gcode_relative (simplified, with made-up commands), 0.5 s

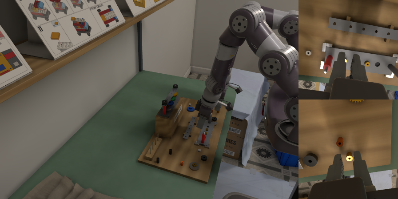R 354 -189 52, 0 0 -100, 2 -100 0, 21. L 394 51 97, 17 -4 -98, 1 -100 4, 13. Base. Camera 253 937 789, 34 -77 -54, -91 -40 -1

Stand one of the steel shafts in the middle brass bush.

T2 G91 G1 X-1.8 Y2.1 Z9.5 A-6.0 B4.0 C-0.5 S12.7
